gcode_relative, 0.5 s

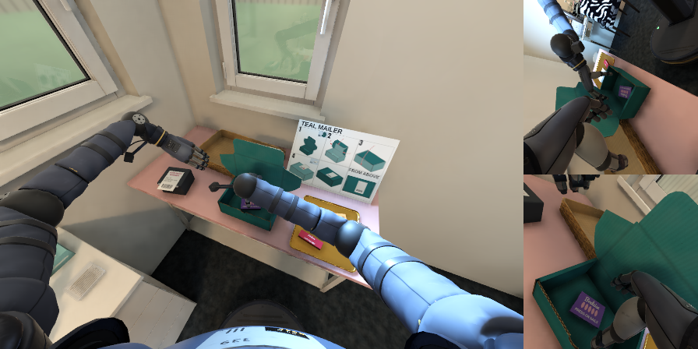R 547 69 881, 4 -4 -100, 100 4 4, 94, tips 15 -7 124, 21 102 125, 4 102 126, -13 99 122, -27 99 105. L 617 286 982, 47 -17 -87, 48 87 9, 76, tips 15 -2 124, 21 -92 126, 4 -92 125, -12 -93 122, -27 -94 107. Base. Head 2 48. Camera 129 3 1461, 67 2 -74, 3 -100 0

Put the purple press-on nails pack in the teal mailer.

T1 G91 G1 X-6.4 Y0.7 Z-2.0 A-5.1 B-1.6 C36.3 S96.0
T1 M100 (ring) 0.0 2.5 -0.8
T1 M100 (little) 0.1 0.1 -0.1
T2 G91 G1 X0.0 Y0.0 Z0.0 A0.0 B0.0 C0.0 S76.1
